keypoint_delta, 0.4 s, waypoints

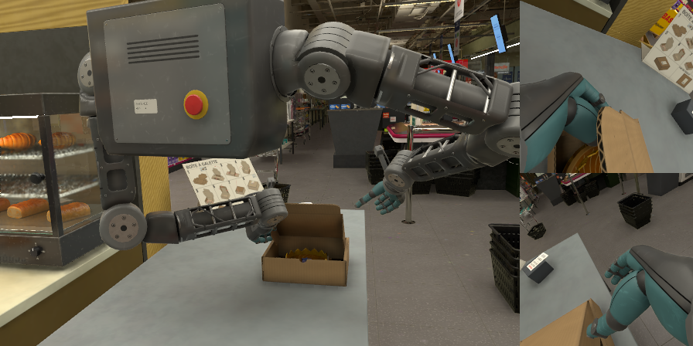R 302 308 1196, -58 62 53, 76 17 62, 77, tips 15 1 125, 21 95 126, 4 90 127, -12 94 123. L 17 385 1235, 48 46 75, 87 -39 -32, 0, tips 15 -38 123, 23 -51 124, 5 -53 125, -12 -53 120. Base. Camera 1344, -1 17 99, 100 4 0

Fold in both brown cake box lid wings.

R492471530512545443512515501t500487498i500511498m500516499r500513499 L500500500501500500501500500t501476490i497510495m500509496r501504498 B500500500
